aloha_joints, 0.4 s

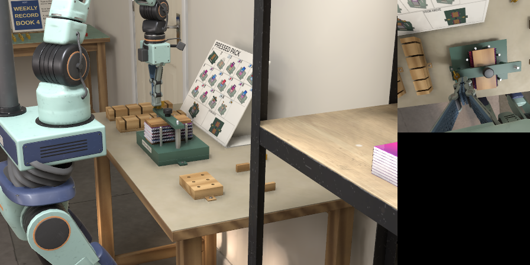R joints -30 17 -2 121 1 41 27, 379 186 149, 0 0 -100, -1 -100 0, 0. Torso joints 362. Camera -421 -1491 662, 47 82 -32, 87 -49 0
[-0.519, 0.303, -0.035, 2.120, 0.022, 0.719, 0.480, 0.00, 0.362]

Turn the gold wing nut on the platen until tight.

[-0.552, 0.372, -0.005, 2.015, 0.012, 0.761, 0.479, 0.00, 0.362]
